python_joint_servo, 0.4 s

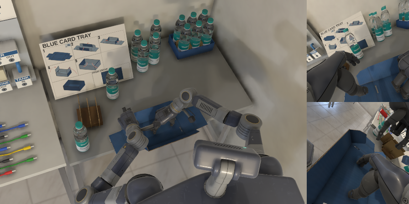R joints 15 68 -84 52 105 -66 -74, 529 13 17, 1 1 -100, -20 98 1, 81, tips 12 -1 124, 24 95 125, 6 95 125, -10 40 66, -21 39 60. L joints 56 45 -88 112 3 -70 70, 540 165 109, 36 -15 -92, -90 -30 -30, 73, tips 15 -3 124, 24 -90 126, 6 -91 126, -10 -40 66, -21 -40 60. Torso joints 537. Base. Camera -326 345 1635, 52 -16 -84, -20 -98 7
right.servo_j([0.253, 1.178, -1.459, 0.916, 1.825, -1.159, -1.288])
right.gripper.move(0.081)
right.move_thumb(0.012, -0.001, 0.124)
right.move_index(0.024, 0.095, 0.125)
right.move_middle(0.006, 0.095, 0.125)
right.move_ring(-0.010, 0.040, 0.066)
right.move_little(-0.021, 0.039, 0.060)
left.servo_j([0.984, 0.779, -1.538, 1.949, 0.050, -1.229, 1.228])
left.gripper.move(0.073)
left.move_thumb(0.015, -0.003, 0.124)
left.move_index(0.024, -0.090, 0.126)
left.move_middle(0.006, -0.091, 0.126)
left.move_ring(-0.010, -0.040, 0.066)
left.move_little(-0.021, -0.040, 0.060)
torso.move(0.537)
base.move(0.000, 0.000, 0.000)

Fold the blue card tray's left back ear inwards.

right.servo_j([0.246, 1.167, -1.467, 0.897, 1.819, -1.160, -1.300])
right.move_thumb(0.016, -0.001, 0.125)
right.move_middle(0.007, 0.094, 0.127)
left.servo_j([0.901, 0.887, -1.425, 1.611, 0.176, -0.959, 1.162])
left.move_thumb(0.015, -0.002, 0.124)
left.move_middle(0.007, -0.090, 0.126)
left.move_little(-0.021, -0.040, 0.059)
